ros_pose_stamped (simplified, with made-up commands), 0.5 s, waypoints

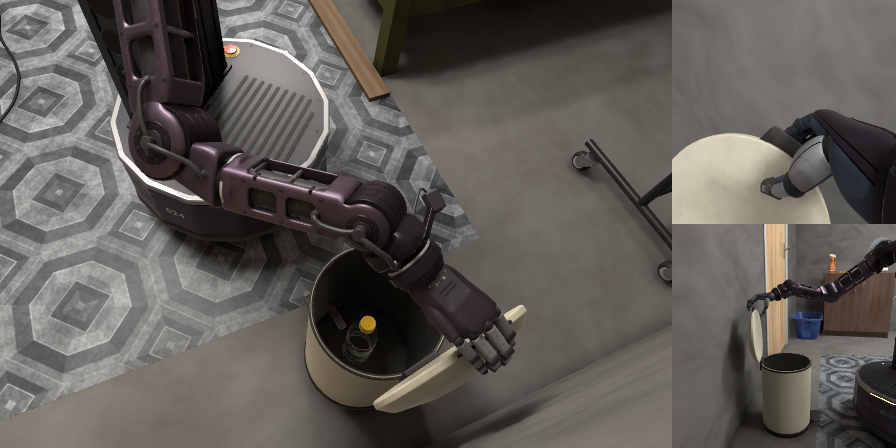R 623 -433 590, 50 -5 -86, 78 -42 47, 48, tips 13 9 105, 18 69 105, 3 70 106, -11 70 102, -23 71 92. Camera 481 -662 1137, -11 47 -87, 93 37 8
pose: {position: {x: 0.6232, y: -0.4333, z: 0.5902}, orientation: {x: 0.816, y: 0.515, z: 0.206, w: 0.160}}
gripper: {position: 0.0480}
thumb: {thumb_x: 0.0127, thumb_y: 0.0090, thumb_z: 0.1049}
index: {index_x: 0.0177, index_y: 0.0693, index_z: 0.1053}
middle: {middle_x: 0.0030, middle_y: 0.0699, middle_z: 0.1057}
ring: {ring_x: -0.0106, ring_y: 0.0702, ring_z: 0.1019}
little: {little_x: -0.0227, little_y: 0.0713, little_z: 0.0922}

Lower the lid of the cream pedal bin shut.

pose: {position: {x: 0.5551, y: -0.3802, z: 0.5723}, orientation: {x: 0.775, y: 0.549, z: 0.231, w: 0.213}}
gripper: {position: 0.0483}
thumb: {thumb_x: 0.0129, thumb_y: 0.0088, thumb_z: 0.1049}
index: {index_x: 0.0176, index_y: 0.0688, index_z: 0.1053}
middle: {middle_x: 0.0031, middle_y: 0.0698, middle_z: 0.1057}
ring: {ring_x: -0.0105, ring_y: 0.0696, ring_z: 0.1017}
little: {little_x: -0.0226, little_y: 0.0713, little_z: 0.0922}
